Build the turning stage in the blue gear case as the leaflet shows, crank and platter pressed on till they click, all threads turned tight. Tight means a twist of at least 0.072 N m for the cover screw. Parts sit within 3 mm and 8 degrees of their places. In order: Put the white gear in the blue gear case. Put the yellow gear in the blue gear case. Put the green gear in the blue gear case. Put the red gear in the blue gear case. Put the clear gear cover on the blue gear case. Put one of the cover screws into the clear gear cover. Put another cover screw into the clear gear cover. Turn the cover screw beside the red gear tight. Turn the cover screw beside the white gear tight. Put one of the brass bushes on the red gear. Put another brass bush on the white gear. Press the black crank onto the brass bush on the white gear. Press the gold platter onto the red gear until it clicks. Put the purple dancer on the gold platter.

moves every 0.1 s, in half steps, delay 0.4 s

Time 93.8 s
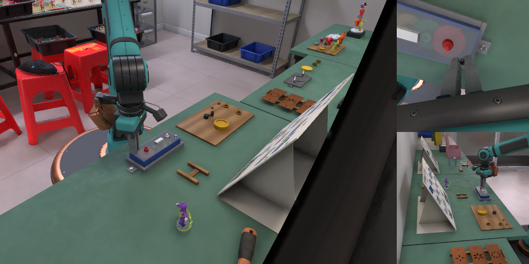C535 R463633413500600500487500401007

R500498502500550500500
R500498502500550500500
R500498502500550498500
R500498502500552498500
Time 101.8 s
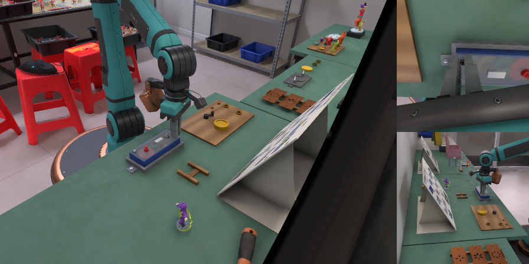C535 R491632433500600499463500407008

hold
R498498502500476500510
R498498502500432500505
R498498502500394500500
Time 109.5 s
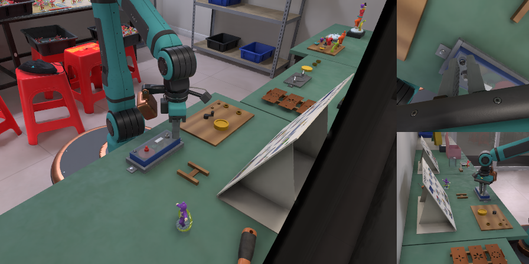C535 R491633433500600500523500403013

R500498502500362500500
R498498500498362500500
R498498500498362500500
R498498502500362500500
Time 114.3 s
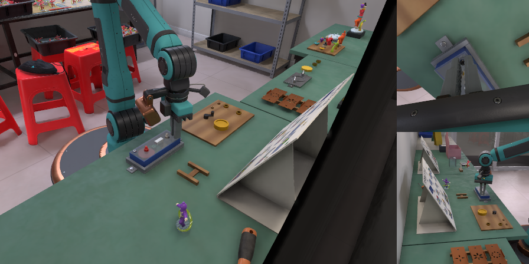C535 R491633433500600500544500410007

R500498500500594500500
hold
R498498502
hold
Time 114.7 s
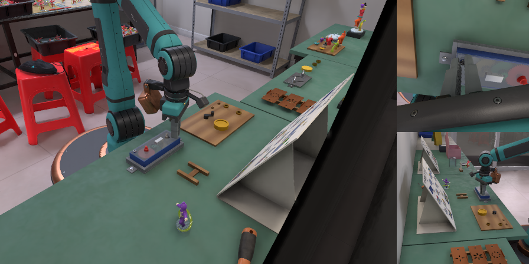C535 R491633433500600500465500406007

hold
hold
R498498502500456500510
R500498500500410500505
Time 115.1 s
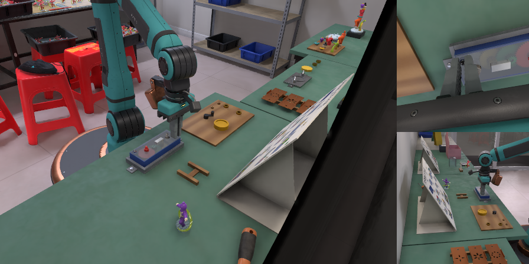C535 R491633433500600500438500421007

R500498500500376500500
R500498500500366500500
R498498502500362500500
R498498502498362500500
R498498502498362500500
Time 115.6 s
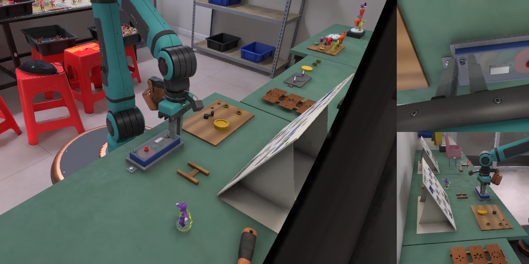C535 R491633433500600500455500411012

R500498502498362500500
R500498502500362500500
R498498502500362500500
R498498502500362500500
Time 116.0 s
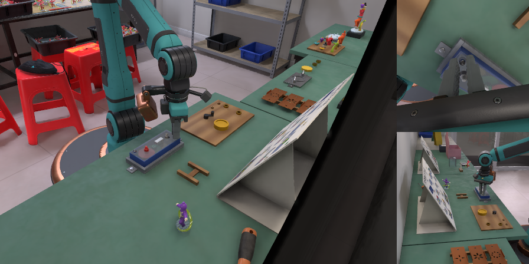C535 R491633433500600500533500405012

R498498502500362500500
R500498502500362500500
R500498500500362500500
R498498500500362500500
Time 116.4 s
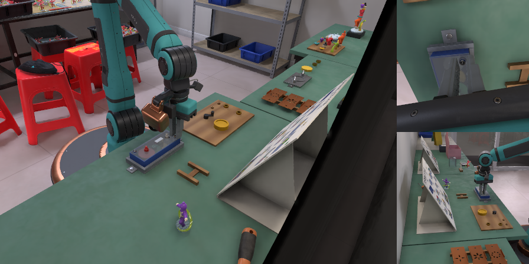C535 R491633433500600500591500458012

R498498502500362500500
R498498502500362498500
R498498502500362498500
R498498500500362500500
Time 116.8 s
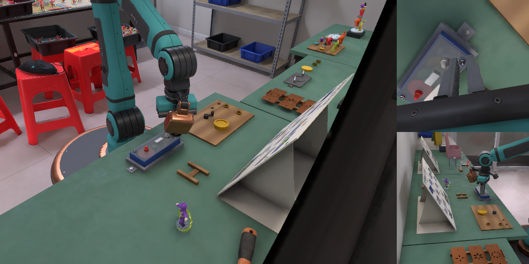C535 R491633433500600500593500537012

R498498500500362500500
R500498502500362500500
R500498502500362500500
R500498502500360500500
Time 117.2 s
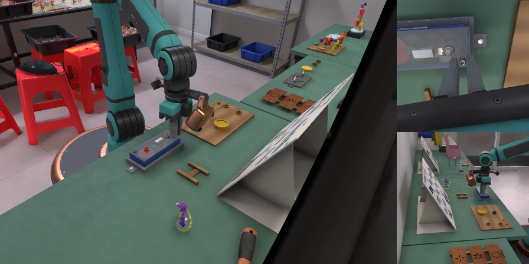C535 R491633433500600500537500593012

R498498500500360500500
R498498500500362500500
R498498500500362500500
R500498502500362500500
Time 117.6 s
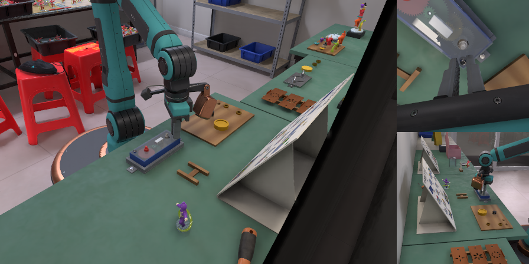C535 R491633433500600500468500595012

R500498502500370500500
R500498502500406500500
R498498502500458500488
R498498502500528500500
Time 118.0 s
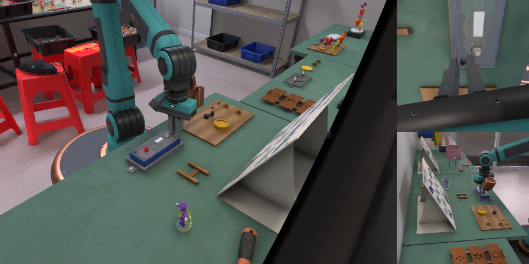C535 R491633433500600500409500542012

R498498502500584500500
R500498502500620500500
R500498502500634500500
R500498502500638500500
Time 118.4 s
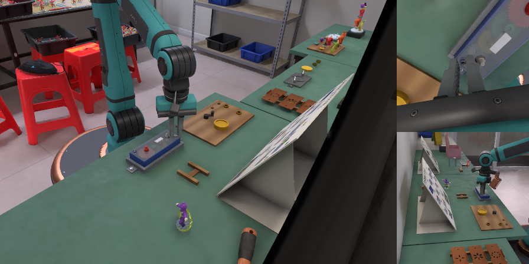C535 R491633433501600500403501475012

R500498502500638500500
R500498502500638498500
R500498500500638498500
R500498500500638498500
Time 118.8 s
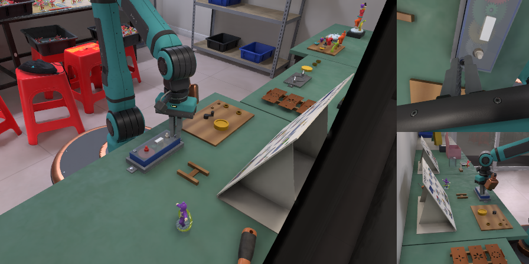C535 R491633433500600500402500521007

R498498502500638498500
R498498502500638500500
R498498502500638500500
R500498502500638500500
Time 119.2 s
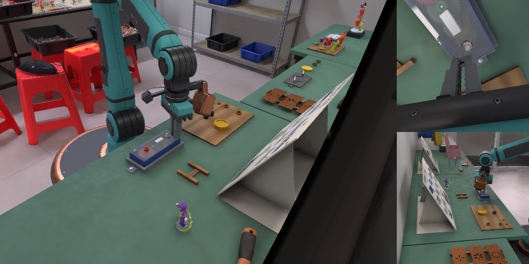C535 R491633433500600500456500590007

R500498502500638500500
R498498502500638500500
R498498502500640500500
R498498502500640500500
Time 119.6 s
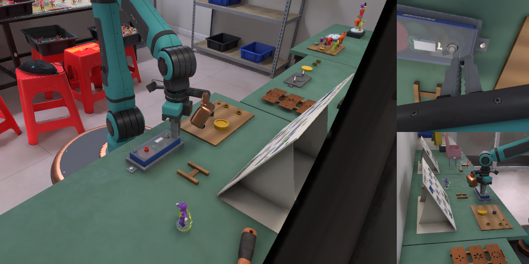C535 R491633433500600500535500594007

R500498502500638500500
R500498500500638500500
R500498500500638500500
R500498500500638500500
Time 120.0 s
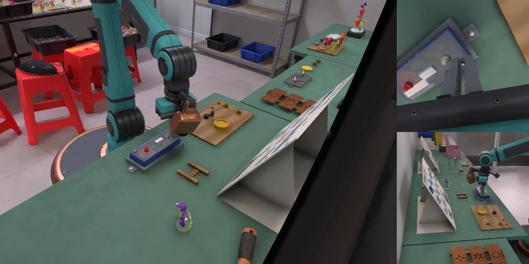C535 R491633433500600500592500539007

R498498502500638500500
R498498502500638500500
R498498502500638500500
R500498502500638500500
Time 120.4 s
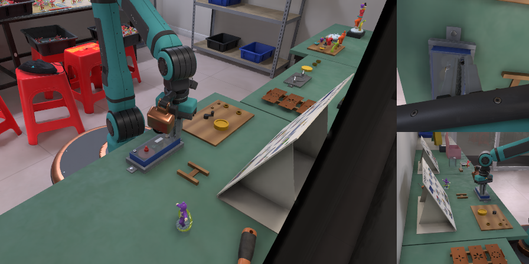C535 R491633433500600500592500460007

R500498502500638500500
R500498502500638500500
R498498500500632500500
R498498500500594500500
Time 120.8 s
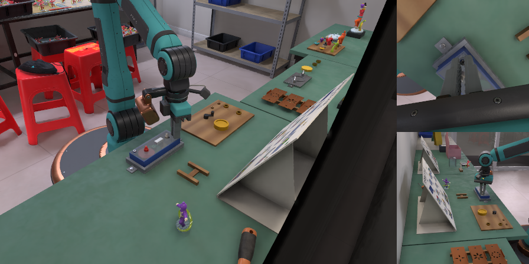C535 R491633433500600500534500406007

hold
hold
hold
hold
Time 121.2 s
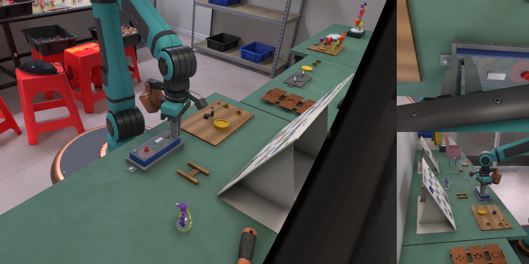C535 R491633433500600500456500410007

hold
R500498502500456500510
R500498502500412500505
R500498502500376500500
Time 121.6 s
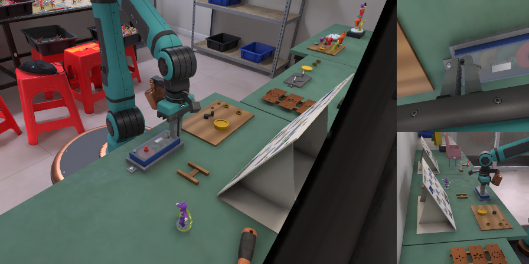C535 R491633433500600500438500421007

R498498502500364500500
R498498502498362500500
R498498502498362500500
R498498502500362500500
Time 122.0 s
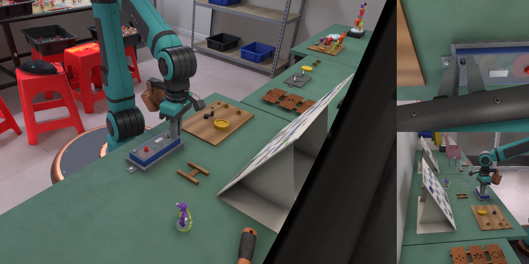C535 R491633433500600500464500407012

R500498500500362500500
R500498500500362500500
R500498502498362500500
R498498502498362500500
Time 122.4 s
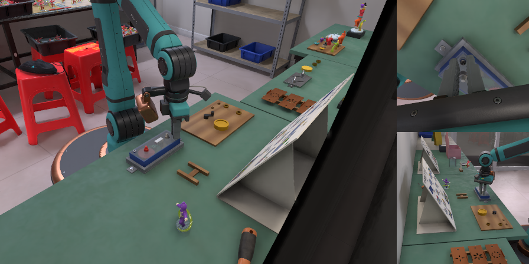C535 R491633433500600500542500409012

R498498502500362500500
R498498502500362500500
R498498502500362500500
R498498502500362500500
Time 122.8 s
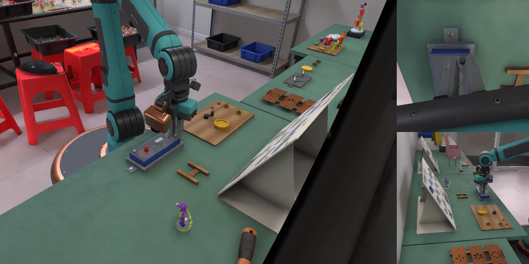C535 R491633433500600500595500468012

R498498500500362500500
R500498500500362500500
R500498500500362500500
R500498502500362500500
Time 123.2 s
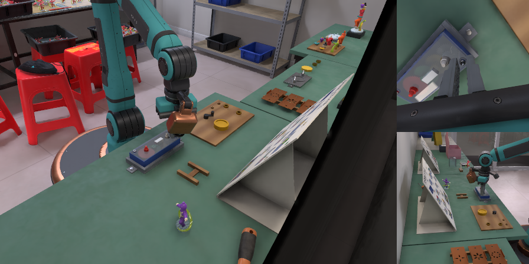C535 R491633433500600500589500546012

R498498502500362500500
R498498502500362500500
R498498502500362500500
R498498500500362500500
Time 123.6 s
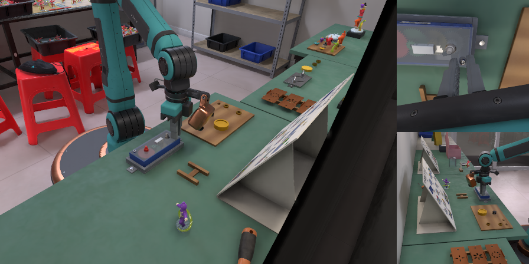C535 R491633433500600500528500596012

R498498500500362500500
R500496500500362500500
R500496502500362500500
R500498502500360500500
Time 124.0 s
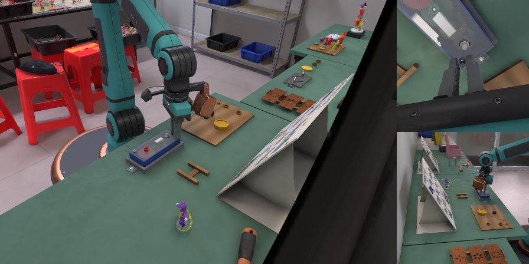C535 R491633433500600499450501586012

R498498502500368502500
R498498502500406502500
R500498502500458502488
R500498500500528500500
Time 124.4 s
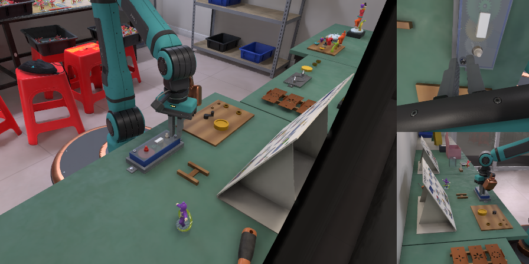C535 R491633433501600499406501533012

R500498500500584500500
R498498500500620498500
R498498502500634498500
R498498502500638498500
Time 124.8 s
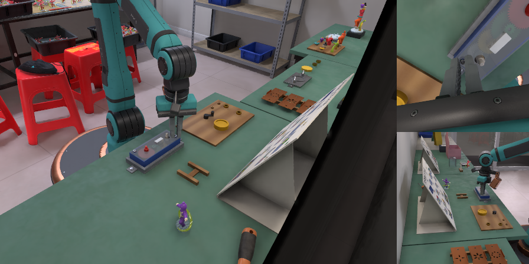C535 R491633434500600499403500475008

R498498502500638500500
R498498502500638500500
R498498502500638500500
R500498502500638498500
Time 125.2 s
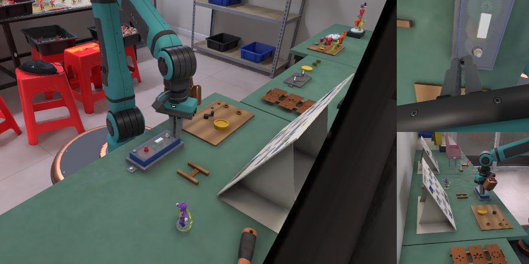C535 R491633433500600500405500530007

R500498502500638498500
R500498502500638498500
R498498502500640500500
R498498502500640500500
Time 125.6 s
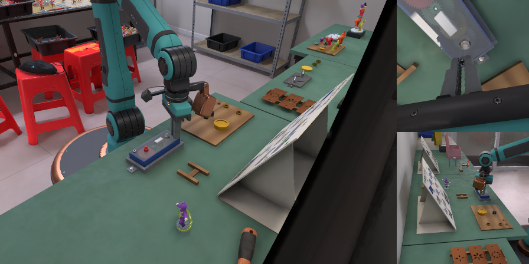C535 R491633433500600500466500594007

R498498502500638500500
R498500502500638500500
R498500502500638500500
R500500502500638500500
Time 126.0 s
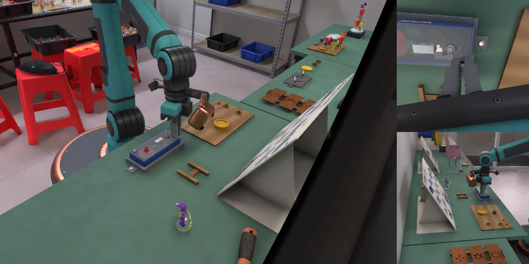C535 R491633433500600500545500589007

R500500502500638500500
R500500502500638500500
R500500502500638500500
R500500502500638500500
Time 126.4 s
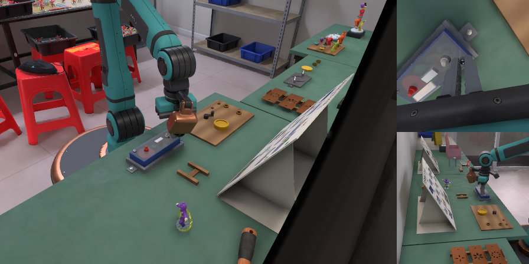C535 R491633433501600500596499529007

R500500502502638500500
R500500502502638498500
R500500500500638498500
R500500500500638498500
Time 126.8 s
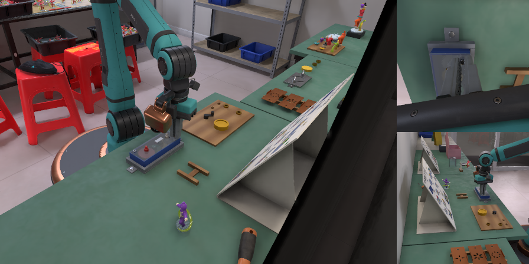C535 R491633433500600499587500451007

R500500500500638500500
R500500502500638500500
R500500502500632500500
R500500502500594498500
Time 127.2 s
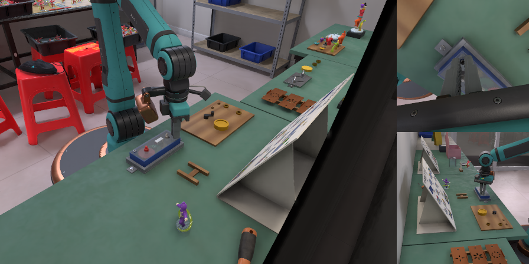C535 R491633433500600500525500403007

R498500500500550498500
hold
hold
hold
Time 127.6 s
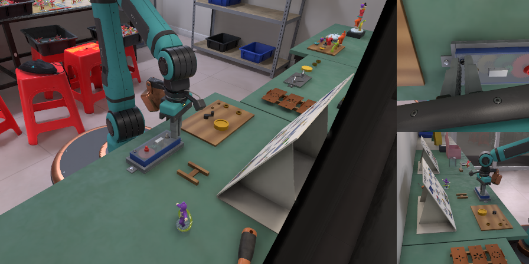C535 R491633433500600499449499414007

hold
R500498502500454500510
R500498502500410500505
R500498502500374500500
R498498502500364500500
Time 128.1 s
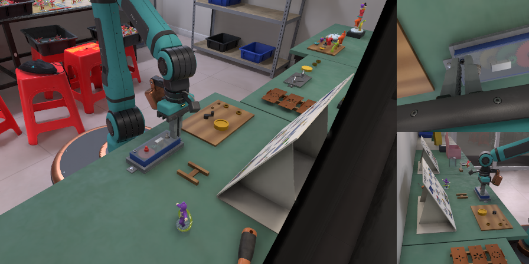C535 R491633433500600500438500422007

R498498500500362500500
R498498500500362500500
R500498500498362500500
R500498502498362500500
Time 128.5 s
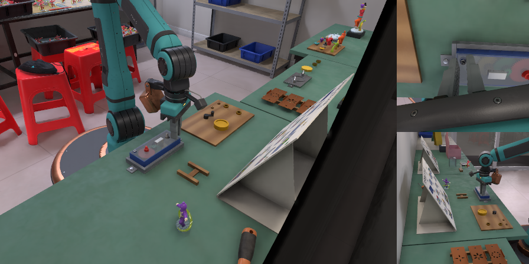C535 R491633433500600500473500404012

R500498502498362500500
R498498502498362500500
R498498502498362500500
R498498502500362500500
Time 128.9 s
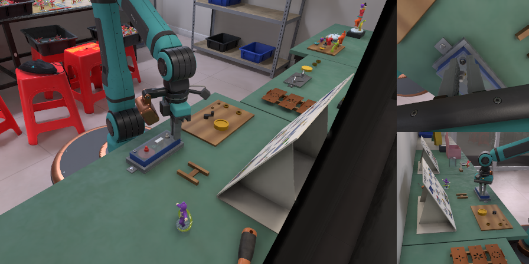C535 R491633433500600500551500414012

R498498502500362500500
R500498500500362500500
R498498502498362500500
R498498502498362500500
